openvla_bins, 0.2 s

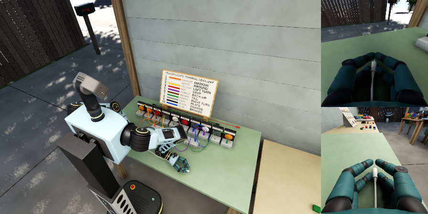R 182 433 1192, 83 51 -23, -53 59 -60, 3, tips 19 -10 131, 19 9 131, -19 14 133, -19 -12 132. L -309 194 1527, -53 -24 81, 81 -44 40, 0, tips 19 7 129, 19 -5 129, -19 -15 131, -19 10 130. Base. Camera 1154, -9 -75 -66

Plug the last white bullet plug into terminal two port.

128 123 124 128 128 128 9 128 128 128 128 128 128 128 127 128 128 129 128 127 122 124 128 128 128 4 128 134 131 128 120 132 128 122 132 128 135 132 128 128 128
